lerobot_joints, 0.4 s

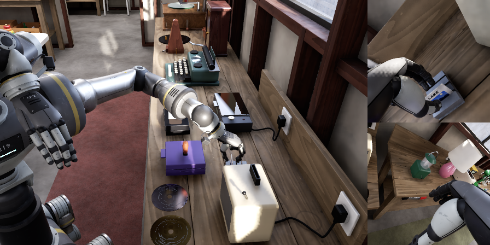R joints 153 19 -80 118 -79 97 -80, 430 42 1241, 0 0 -100, 100 0 0, 81, tips 13 -10 103, 18 89 104, 3 90 105, -11 90 102, -24 88 86. L joints -41 76 52 106 47 -54 55, 509 589 914, 7 6 -100, -79 -61 -9, 25, tips 13 -21 104, 20 -59 105, 5 -58 105, -8 -34 55, -18 -33 50. Torso joints 193. Camera 917 -144 1601, -55 63 -55, 75 66 1
{"right_j1.pos": 153.3, "right_j2.pos": 19.0, "right_j3.pos": -80.3, "right_j4.pos": 117.8, "right_j5.pos": -78.6, "right_j6.pos": 97.5, "right_j7.pos": -80.0, "right_grip.pos": 100, "right_thumb_x.pos": 12.5, "right_thumb_y.pos": -10.3, "right_thumb_z.pos": 103.3, "right_index_x.pos": 17.8, "right_index_y.pos": 89.0, "right_index_z.pos": 104.3, "right_middle_x.pos": 3.3, "right_middle_y.pos": 89.6, "right_middle_z.pos": 105.3, "right_ring_x.pos": -10.6, "right_ring_y.pos": 89.9, "right_ring_z.pos": 102.2, "right_little_x.pos": -23.7, "right_little_y.pos": 87.8, "right_little_z.pos": 85.8, "left_j1.pos": -41.2, "left_j2.pos": 75.9, "left_j3.pos": 52.2, "left_j4.pos": 105.6, "left_j5.pos": 47.2, "left_j6.pos": -54.5, "left_j7.pos": 55.0, "left_grip.pos": 31, "left_thumb_x.pos": 12.6, "left_thumb_y.pos": -20.8, "left_thumb_z.pos": 104.0, "left_index_x.pos": 20.0, "left_index_y.pos": -58.5, "left_index_z.pos": 104.8, "left_middle_x.pos": 5.4, "left_middle_y.pos": -57.9, "left_middle_z.pos": 105.0, "left_ring_x.pos": -8.0, "left_ring_y.pos": -34.1, "left_ring_z.pos": 55.1, "left_little_x.pos": -17.8, "left_little_y.pos": -32.7, "left_little_z.pos": 49.7, "t1.pos": 193.3}

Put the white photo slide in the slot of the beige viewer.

{"right_j1.pos": 153.3, "right_j2.pos": 19.0, "right_j3.pos": -80.3, "right_j4.pos": 117.8, "right_j5.pos": -78.6, "right_j6.pos": 97.5, "right_j7.pos": -80.0, "right_grip.pos": 100, "right_thumb_x.pos": 12.5, "right_thumb_y.pos": -10.3, "right_thumb_z.pos": 103.3, "right_index_x.pos": 17.8, "right_index_y.pos": 89.0, "right_index_z.pos": 104.3, "right_middle_x.pos": 3.3, "right_middle_y.pos": 89.6, "right_middle_z.pos": 105.3, "right_ring_x.pos": -10.6, "right_ring_y.pos": 89.9, "right_ring_z.pos": 102.2, "right_little_x.pos": -23.7, "right_little_y.pos": 87.8, "right_little_z.pos": 85.8, "left_j1.pos": -41.3, "left_j2.pos": 76.2, "left_j3.pos": 50.5, "left_j4.pos": 105.1, "left_j5.pos": 46.1, "left_j6.pos": -53.0, "left_j7.pos": 56.3, "left_grip.pos": 29, "left_thumb_x.pos": 12.6, "left_thumb_y.pos": -21.8, "left_thumb_z.pos": 104.1, "left_index_x.pos": 20.0, "left_index_y.pos": -57.5, "left_index_z.pos": 104.9, "left_middle_x.pos": 5.3, "left_middle_y.pos": -56.4, "left_middle_z.pos": 105.0, "left_ring_x.pos": -8.0, "left_ring_y.pos": -34.2, "left_ring_z.pos": 55.3, "left_little_x.pos": -17.5, "left_little_y.pos": -32.9, "left_little_z.pos": 48.8, "t1.pos": 193.3}
